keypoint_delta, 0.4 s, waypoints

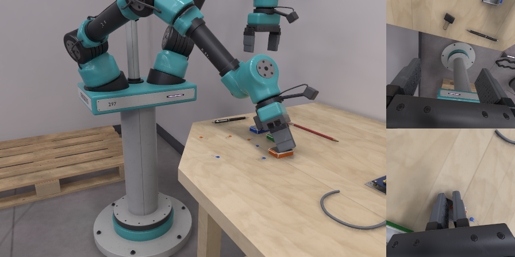R 233 288 647, 36 82 -44, -43 -27 -86, 11. L 223 89 977, 0 100 0, -86 0 -52, 94. Camera 1117, 1 36 93, 100 -2 0

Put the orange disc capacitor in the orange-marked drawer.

R500492500504504509496498491 L500500500
